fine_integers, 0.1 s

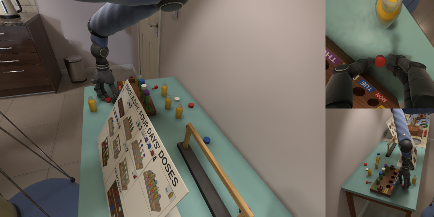R 571 58 22, 0 0 -100, -39 92 0, 37, tips 0 -30 177, 15 29 178, -15 29 178. Camera 337 -680 543, 51 59 -62, 79 -62 6
57110,5804,2224,-6295,30775,33,3686,0,-3023,17666,1517,2921,17815,-1517,2905,17816

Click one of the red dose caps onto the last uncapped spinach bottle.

57295,5786,2611,-6296,30778,-4,1683,0,-2182,17614,1517,2124,17766,-1517,2114,17766
